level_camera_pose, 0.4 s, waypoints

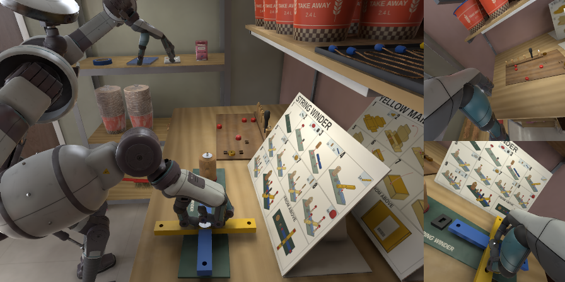R -26 461 437, 0 100 0, 100 0 -3, 11, tips 24 34 133, 26 78 135, 9 54 82. L -248 203 1147, 0 100 0, -91 0 -41, 119, tips 21 14 152, 30 -130 154, 6 -130 154. Camera 1406, -1 47 88, 100 2 0
R493615359500600500600500497011t500500500i500500500m500500500 L438551537500600500409500459119t500500500i500500500m500500500

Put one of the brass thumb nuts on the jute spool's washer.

R493615359500600500600500497021t500494500i499509500m500500509
